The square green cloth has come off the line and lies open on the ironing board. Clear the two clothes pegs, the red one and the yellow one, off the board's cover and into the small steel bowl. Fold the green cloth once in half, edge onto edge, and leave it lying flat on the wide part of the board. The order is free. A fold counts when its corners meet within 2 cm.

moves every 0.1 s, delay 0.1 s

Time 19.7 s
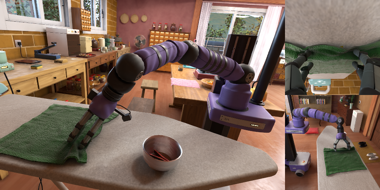C521 R459579356447584505490500400110t518437647i518563647m482563646r482437646e546519415

R483501501501500506500
R487501501500500504500
R491501501500500503500t500501500
R495501501
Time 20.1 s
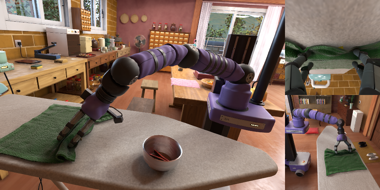C521 R451578356440580506490500400110t518437647i518563647m482563646r482437646e546522413

hold
hold
R499501500
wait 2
R502501500
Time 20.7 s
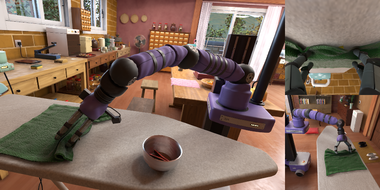C521 R451578356439579506490500400110t518437647i518563647m482563646r482437646e546522412

R506501500500500498500
R513501499500500495500t501500500
R519501498499500494500
R523501498499500493500
